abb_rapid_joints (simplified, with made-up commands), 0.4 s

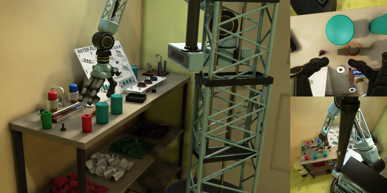R joints -70 45 17 117 -31 22 -19, 125 571 913, 0 1 -100, -65 76 1, 54, tips 0 -40 164, 30 124 157, 0 37 165, -30 124 157. Torso joints 636. Camera -1373 762 1400, 92 -25 -30, -25 -97 3
MoveAbsJ [-69.7,44.8,16.6,116.7,-31.3,22.2,-19.3], v10, fine, tool0;
g_MoveTo 54.1;
Set_thumb [0.0,-40.0,163.6];
Set_index [30.3,124.3,156.9];
Set_middle [0.0,37.5,165.0];
Set_ring [-30.3,124.4,156.9];
Set_torso [636.0];

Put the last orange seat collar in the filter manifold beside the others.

MoveAbsJ [-75.2,48.1,15.9,112.6,-31.0,22.6,-15.8], v200, fine, tool0;
g_MoveTo 54.2;
Set_thumb [0.0,-39.6,162.7];
Set_index [30.3,124.4,156.8];
Set_middle [0.0,36.9,164.9];
Set_ring [-30.3,124.5,156.8];
